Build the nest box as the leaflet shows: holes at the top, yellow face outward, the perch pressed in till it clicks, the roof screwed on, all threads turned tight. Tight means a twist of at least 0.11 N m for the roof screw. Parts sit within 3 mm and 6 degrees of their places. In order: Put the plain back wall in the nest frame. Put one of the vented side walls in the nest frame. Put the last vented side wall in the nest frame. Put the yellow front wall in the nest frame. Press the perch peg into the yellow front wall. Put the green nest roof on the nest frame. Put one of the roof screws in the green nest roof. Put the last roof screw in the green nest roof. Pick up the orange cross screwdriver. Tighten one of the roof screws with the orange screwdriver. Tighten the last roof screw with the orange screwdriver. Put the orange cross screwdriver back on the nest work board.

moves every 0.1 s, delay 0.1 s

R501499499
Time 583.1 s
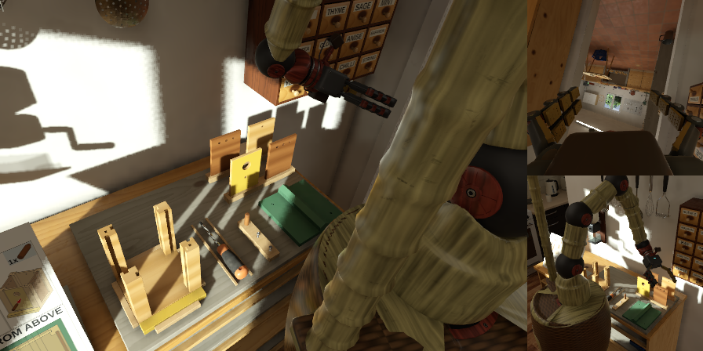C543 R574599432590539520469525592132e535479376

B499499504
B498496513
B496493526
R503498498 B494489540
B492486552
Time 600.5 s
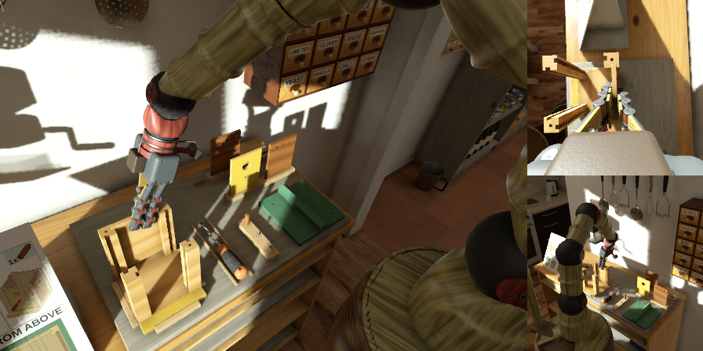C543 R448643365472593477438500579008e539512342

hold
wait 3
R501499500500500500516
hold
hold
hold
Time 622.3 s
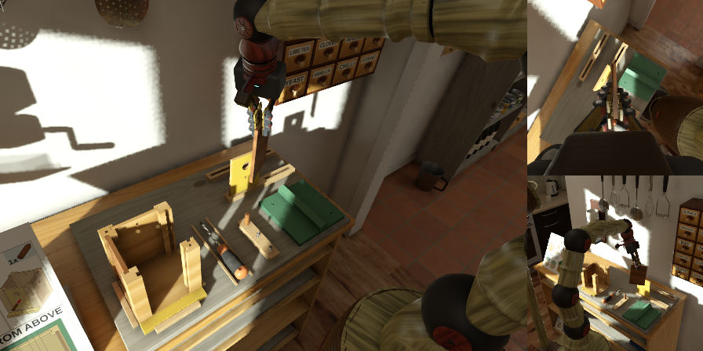C543 R507611411508596527596500472008e579523327

R467477460499473502500
R467478460501473502500
R468478459501473502500
R468479458502474502500
R468480458502475502500
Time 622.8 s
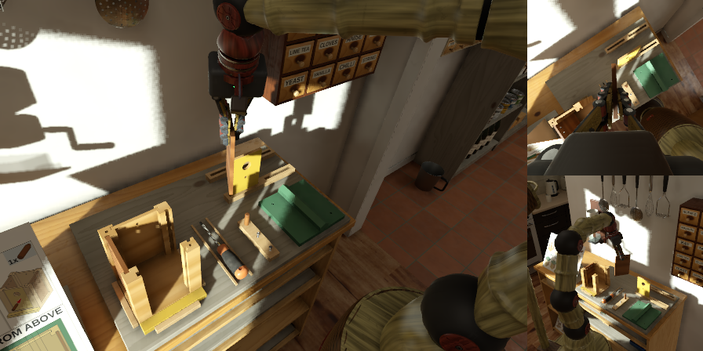C543 R489599387491595529597502523008e587521317

R468483458503477502500
R467486457503479501500
R468495457503481501500
R470505459503484501500
R477516468502488501500
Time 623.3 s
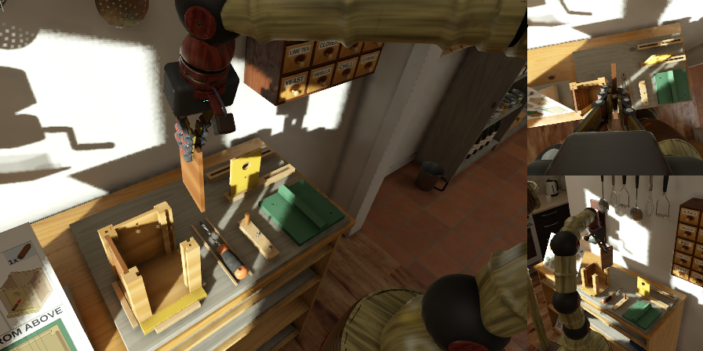C543 R474594367480593530584501554008e588520315

R484521478501492501500
R493520489500496501500
R499514496500498501500
R502506499
hold
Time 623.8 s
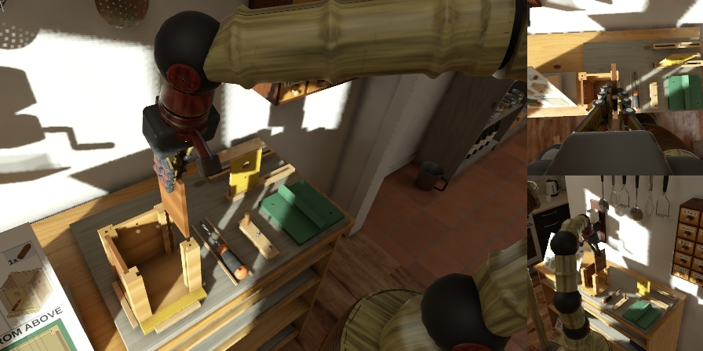C543 R469603358476593530579500562008e586521315

hold
hold
hold
hold
R502498501
hold
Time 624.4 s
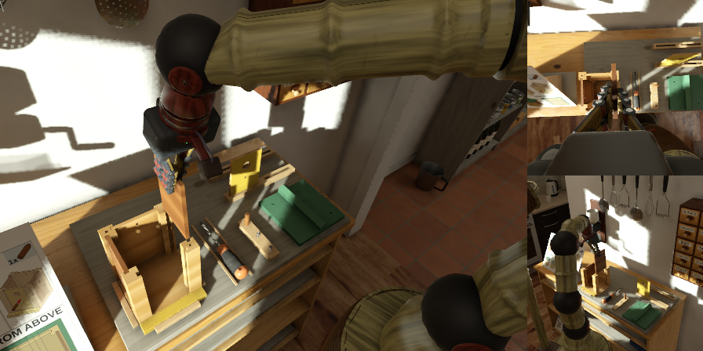C543 R469604358476593530579500562008e586521315

R502498501
hold
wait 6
R503499500
R504501501499500501500
R504502501
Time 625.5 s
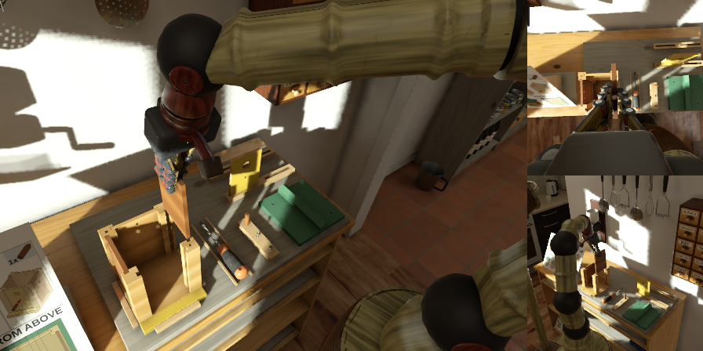C543 R469604359476593529579501562008e586521315

R503503500
R502504500
R501504500
R501503500
hold
